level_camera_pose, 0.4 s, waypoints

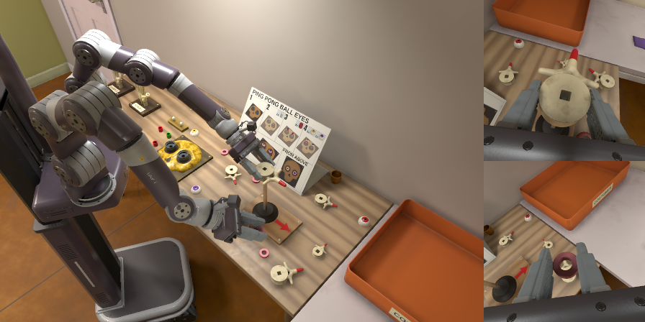R 7 772 514, 81 58 7, 8 1 -100, 32. L 32 854 795, 64 58 -51, -63 0 -78, 59. Base. Camera 1093, -3 71 70, 100 5 0
R502693378581558507508501400032 L508713449564558449437500422059 B500500500

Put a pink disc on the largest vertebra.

R502693378581558507508501400028 L508744449563558449437500422055
